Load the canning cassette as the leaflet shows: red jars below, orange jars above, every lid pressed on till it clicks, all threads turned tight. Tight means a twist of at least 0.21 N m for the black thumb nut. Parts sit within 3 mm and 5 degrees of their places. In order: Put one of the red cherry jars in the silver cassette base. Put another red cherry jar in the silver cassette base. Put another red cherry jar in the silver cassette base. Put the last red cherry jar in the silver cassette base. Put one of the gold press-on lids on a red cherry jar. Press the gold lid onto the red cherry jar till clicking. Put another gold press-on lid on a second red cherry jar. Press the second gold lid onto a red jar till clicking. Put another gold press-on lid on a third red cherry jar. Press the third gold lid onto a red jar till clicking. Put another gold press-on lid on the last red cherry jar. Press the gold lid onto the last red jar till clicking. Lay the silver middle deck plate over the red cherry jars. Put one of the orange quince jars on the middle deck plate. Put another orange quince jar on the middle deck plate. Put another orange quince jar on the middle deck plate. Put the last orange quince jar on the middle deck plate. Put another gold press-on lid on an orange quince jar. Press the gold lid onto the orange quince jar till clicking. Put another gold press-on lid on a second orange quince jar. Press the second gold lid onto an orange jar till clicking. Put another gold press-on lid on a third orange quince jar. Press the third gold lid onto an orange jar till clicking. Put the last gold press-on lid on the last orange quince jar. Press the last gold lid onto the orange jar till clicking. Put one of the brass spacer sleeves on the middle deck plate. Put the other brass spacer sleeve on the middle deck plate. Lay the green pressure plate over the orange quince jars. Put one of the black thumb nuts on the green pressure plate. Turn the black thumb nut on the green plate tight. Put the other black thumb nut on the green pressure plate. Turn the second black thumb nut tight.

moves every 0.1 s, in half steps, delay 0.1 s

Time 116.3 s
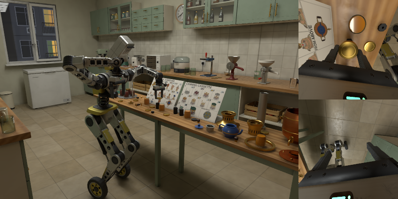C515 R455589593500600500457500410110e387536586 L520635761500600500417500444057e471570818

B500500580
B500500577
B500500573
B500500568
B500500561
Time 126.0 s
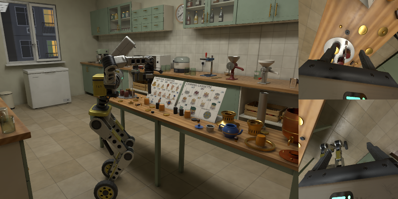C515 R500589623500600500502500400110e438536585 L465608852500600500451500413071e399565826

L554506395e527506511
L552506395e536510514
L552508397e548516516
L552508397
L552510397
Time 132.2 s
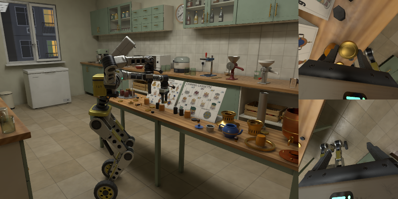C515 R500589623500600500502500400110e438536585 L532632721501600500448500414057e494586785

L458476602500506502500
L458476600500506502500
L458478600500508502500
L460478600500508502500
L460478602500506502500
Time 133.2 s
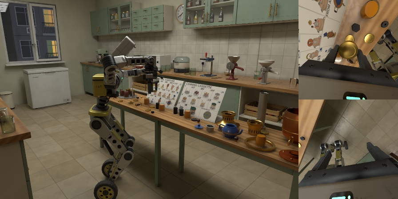C515 R500589623500600500502500400110e438536585 L510619774500600500437500422057e457580825

L451480597500508500500
L449480595500508502500
L445482593500508502500
L443484594500506500500
L441486592502506500500
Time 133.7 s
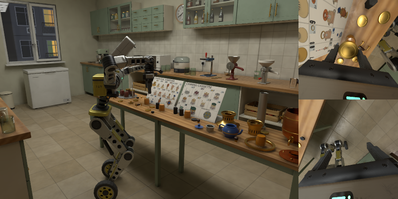C515 R500589623500600500502500400110e438536585 L496614800500600499432499427057e431576832

L438486590502508500500
L436486588500508502500
L434488587500506502500e418494490
L432490585500506500500
L429492583500508500500
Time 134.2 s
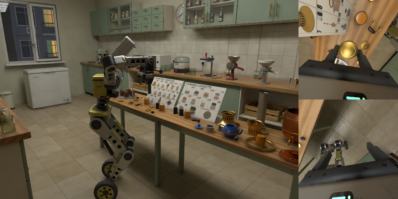C515 R500589623500600500502500400110e438536585 L479611823500600499428499431057e407573830

L425492582500508502500
L423494578502508500500e434474472
L423494578502508500500e436460468
L421494576502508500500
L420496574500508500500
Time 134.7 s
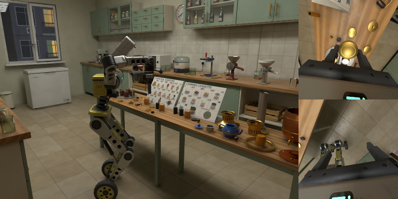C515 R500589623500600500502500400110e438536585 L459609845500600500423500436057e390567822

L418498574500506500500
L418496574500506502500
L420496574502508502500
L420498574502508500500
L418498574502508500500e494504497
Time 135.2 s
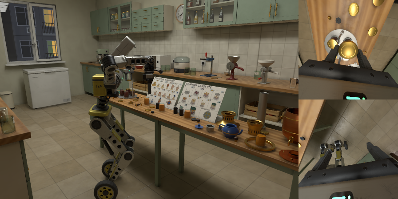C515 R500589623500600500502500400110e438536585 L437608865500600500419500442057e384565818

L418498574500508502500
L420504574500508502500
L424516572500506502500
L433542563502506500500
L447570549
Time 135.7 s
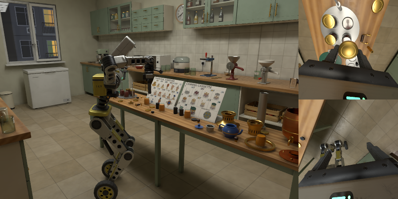C515 R500589623500600500502500400110e438536585 L416610884500600499415500447057e387567820

L469590530502504502500
L490598513e503542508
L498584504
L502560502
L502530500
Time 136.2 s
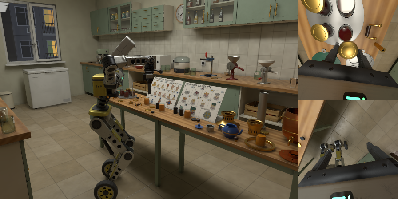C515 R500589623500600500502500400110e438536585 L410632890500600500414500449057e388575822

hold
L500500498
hold
L500500500
hold
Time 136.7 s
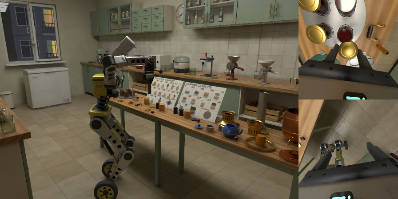C515 R500589623500600500502500400110e438536585 L410635890500600500414500449057e388575821

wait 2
L515506492
L530512484
L536516482
L530516484
L519518490
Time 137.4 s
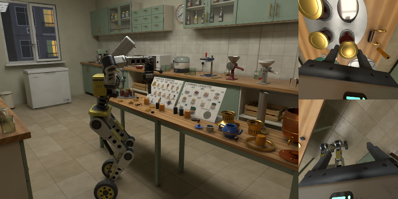C515 R500589623500600500502500400110e438536585 L416637887499600500414500449057e387576821

L507520495
L502520500
L502520500500500500510
L500512500500500500509
L500504500
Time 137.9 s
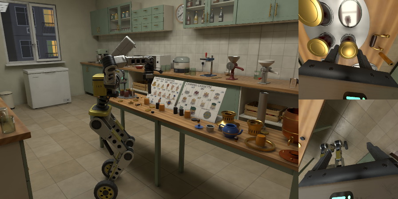C515 R500589623500600500502500400110e438536585 L418643886499600500414500449066e387577821

hold
hold
hold
L500484500
L500470500e496496498
L500476500
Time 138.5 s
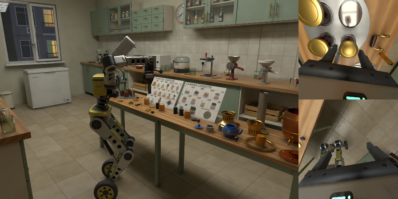C515 R500589623500600500502500400110e438536585 L418639886500600500414500449066e387576821

hold
hold
L500500500500500500464
hold
hold
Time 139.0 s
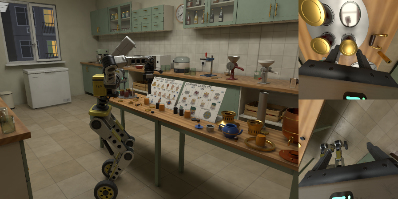C515 R500589623500600500502500400110e438536585 L418638886500600500414500449029e387576821

hold
L498502500
L498510500
L500516500
L502512500
hold
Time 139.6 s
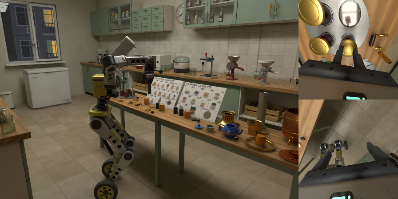C515 R500589623500600500502500400110e438536585 L418640886500600500414500449030e387577821

hold
L502518500
L502528500
hold
L502528500
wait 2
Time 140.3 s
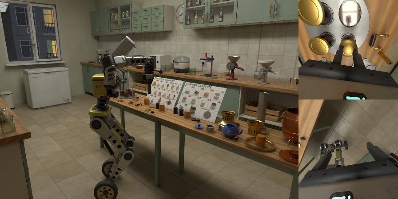C515 R500589622500600500502500400110e438536585 L418640886500600501414500448030e387577821

L502504500
L502482500498496500500
L502466500500484500500
L500458498500472500540
L500464500500466500540e498490496
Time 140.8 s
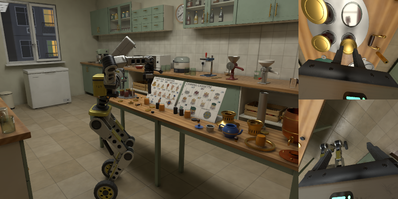C515 R500589622500600500502500400110e438536585 L418634886499600500420500440041e387574821

L500468502502462500540e498496500
L500468500502462502500
L500468500500462502500
L500470500500462502500
L500470500500462502500
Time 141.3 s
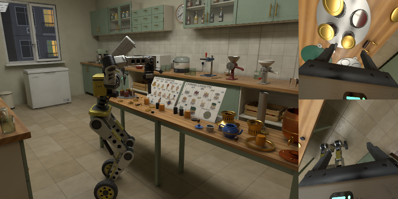C515 R500589623500600500502500400110e438536585 L418626886498600501446500416081e387572821

L500470500502462502500
L500470500502462502500
L498472500500462502500
L500472500500462502500
L500472500500462502500e506496503
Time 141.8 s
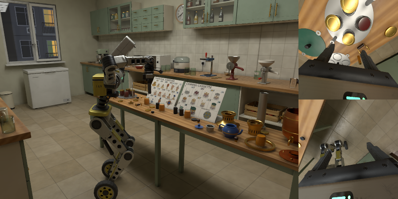C515 R500589623500600500502500400110e438536585 L418618886496600501479500402081e388568821

L500470500500462502500
L498472500500462502500
L500472500500464502500
L500472500500464500500
L500470498500462502500
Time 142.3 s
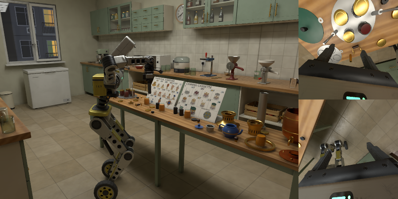C515 R500589623500600500502500400110e438536585 L417610886495600499514500401081e390566822

L500470498500462502500e510476503
L500472500498462502500e514476502
L500472500498462502500e514476500
L500472500500462502500e514470500
L500470498500462502500e512472499
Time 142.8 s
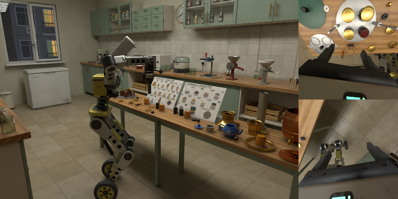C515 R500589623500600500502500400110e438536585 L417602886493600496548500412081e393559822

L500470498500462500500e512480503
L500472500498462500500e516476500
L500472500498462502500e518474500
L500470500498462502500e520480502
L500470500498464500500e520480500
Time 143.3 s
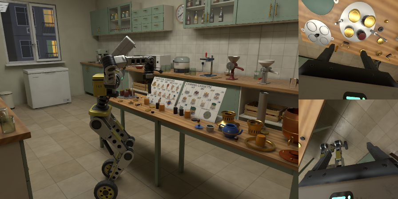C515 R500589623500600500502500400110e438536585 L417594885494600493576500435081e398553822

L500472498498464500500e518476498
L500472498500464502500e516478498
L500478500500470500500
L502484500498480500500
L500492500498490500500
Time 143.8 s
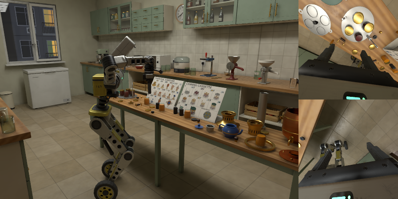C515 R500589623500600500502500400110e438536585 L418588885496599490591500459081e402549822

L500498500
hold
hold
B500500497
B500500490
B500500480
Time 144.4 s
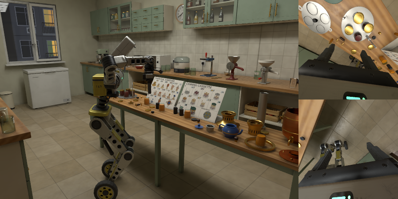C515 R499589622500600500502500400110e437536584 L419587885496599490591500459081e404549822

L502500500 B500500469
R500500498 B500500458
L502500500 B500500449
L502500500 B500500441
R498500500 L502500500 B500500434
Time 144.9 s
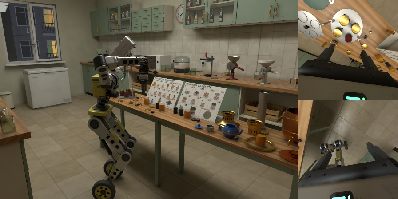C515 R487589611500600500487500401110e418536582 L445587882495599491584500446081e424549823

L502500500 B500500428
B500500423
R500500498 B500500420
B500500419
L500500500 B500500420
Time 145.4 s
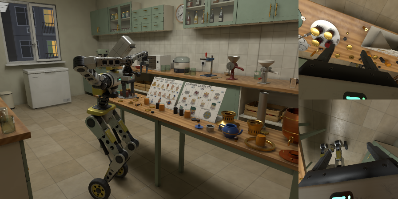C515 R459589594500600500460500408110e383536586 L495587867492599493566500425081e458549815

B500500421
B500500424
B500500429
B500500435
B500500442
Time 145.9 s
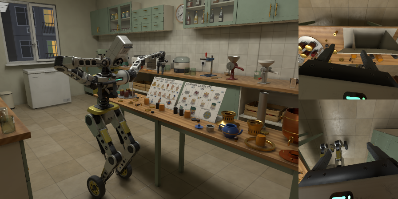C515 R427589586500600500436500423110e353536599 L537587838490599495543500410081e487549799

B500500450
R502500502 B500500460
L498500502 B500500470
B500500481
L498500502 B500500492
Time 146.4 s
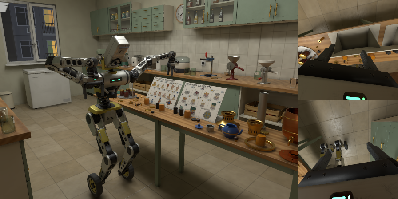C515 R409589585500600500425500434110e340536608 L557587817490599497528500404081e500549788

R502500500 L498500502 B503500499
B509500501
B516500500
B522500499
B529500500
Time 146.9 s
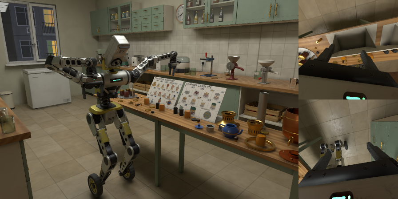C515 R412589582500600500425500434110e344536604 L560587813490599497528500404081e503549784

B535500500
B541500500
B546500500
B552500500
B557500500
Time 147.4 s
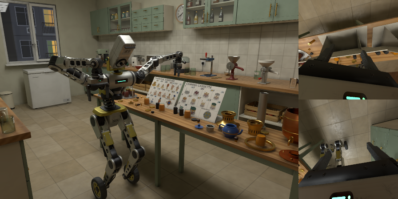C515 R425589566500600500425500434110e359536587 L574587797490599497528499404081e518549767

B561500500
B564500500
B567500500
B570500500
B572500501
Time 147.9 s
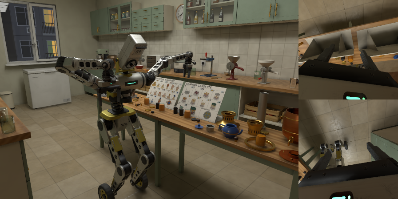C515 R448589541500600500425500434110e382536560 L597587772490599497528500404081e541549740

B573500501
B574500500
B574500500
B573500500
B572500500
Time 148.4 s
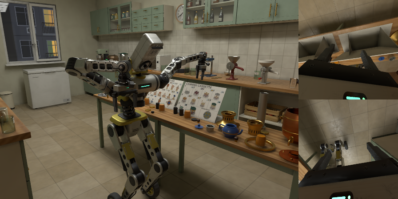C515 R474589511500600500425500434110e408536530 L622587742490599497528500404081e567549711

B570500500
B568500500
B565500500
B562500500
B557500501
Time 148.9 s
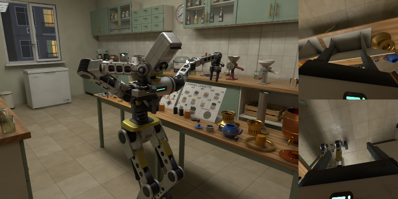C515 R498589483500600500425500434110e432536503 L646587715490599497528500404081e591549684

B553500501
B548500500
B542500500
B536500500
B530500500
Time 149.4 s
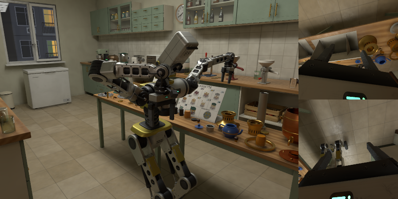C515 R515589464500600500425500434110e448536485 L663587695490599497528500404081e607549665

B524500500
B517500500
B510500500
hold
hold
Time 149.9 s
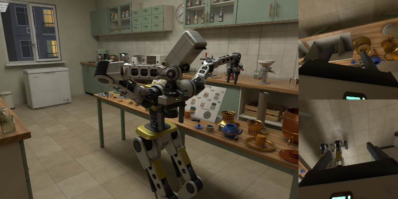C515 R522589456500600500425500434110e453536479 L670587688490599497528500404081e612549659

L500500496500500500503
L503500473
L506500447502500498500e470476504
L506502419502500496500e462468503
L508502398502500496500
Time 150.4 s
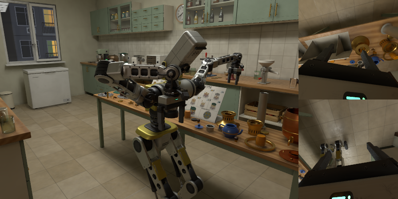C515 R522589457500600500425500434110e453536479 L670588681491600498528500404084e607545660

L511502388500500496500
L510502386500500496500
L509502388499500494500
L511502388
L515502387500500496500
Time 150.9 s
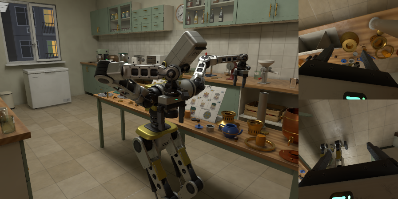C515 R522589456500600500425500434110e453536479 L673588651495600499528500404084e604540658

L519502387502500496500
L523504388502500496500
L527504390500500496500
L538506395500500496500
L548506399
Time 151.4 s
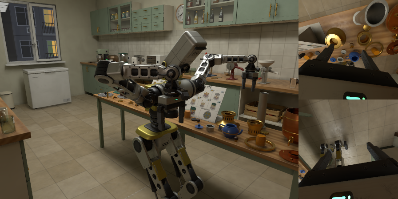C515 R522589456500600500425500434110e453536479 L678589621498600500528501404084e616538650

L562508412500500498500
L573512423
L581518434498500498500
L582528442
L563548458
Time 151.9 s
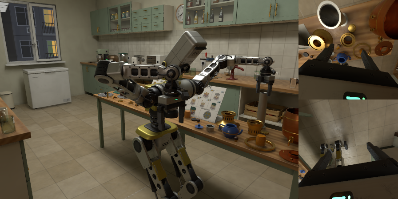C515 R522589456500600500425500434110e453536479 L696592600499600500528501404084e634539630

L541570475
L521584491
L508590499
L502592502
L500592502
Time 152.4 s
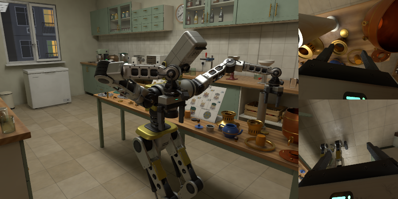C515 R522589456500600500425500434110e453536479 L703613595499600500528500404084e640547626

L500592502
L500590500
L502578500
L500562502
L500536500
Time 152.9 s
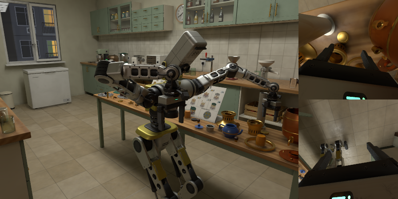C515 R522589456500600500425500434110e453536479 L703636595500600500528500404084e644555625

hold
hold
hold
hold
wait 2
L501520512500500502500
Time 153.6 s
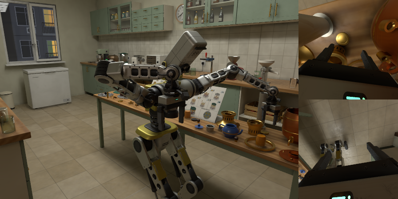C515 R522589456500600500425500434110e453536479 L703639595500600500528500404084e644555624

L501542522498500504500
L499558524498500504500
L500562518498500502500
L499560508
L500556502
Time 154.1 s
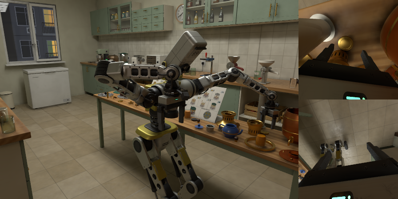C515 R522589456500600500425500434110e453536479 L703651599497600499528500404084e646563623

L500546500
L500534502
L500516500500500500500
hold
hold
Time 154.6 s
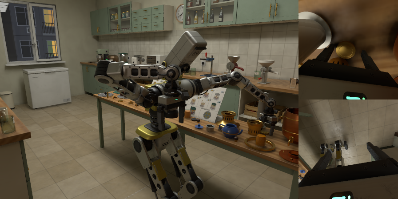C515 R522589456500600500425500434110e453536479 L703660600497600499528500404084e648566621

L500500500500500500460
L500500500500500500460
L500500500500500500460
L500500500500500500490
L500500500500500500490
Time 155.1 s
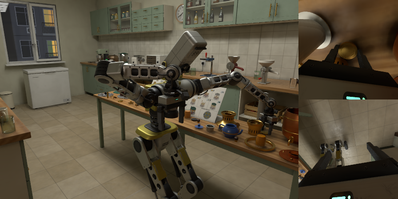C515 R522589456500600500425500434110e453536479 L703660600497600499528500404056e648566621

L500500500500500500490
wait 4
L508480499
L514460498
L514444496
L510436497
L506416497e488472520
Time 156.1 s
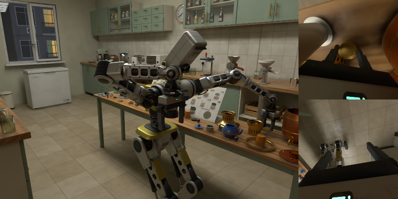C515 R522589456500600500425500434110e453536479 L706649599497600499528500404056e647562621

L502398500e483464524
L500388500
L500386500
L498388500
L496388500500502502500
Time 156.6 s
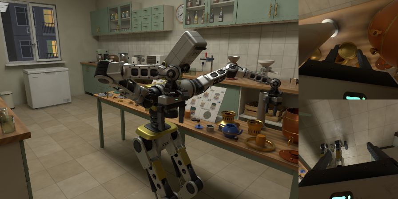C515 R522589456500600500425500434110e453536479 L706620599497600499528500404056e642551626

L486390504500506502500
L473396507500512500500
L450414516500524500500
L428436523500532502500
L416468524500538502500
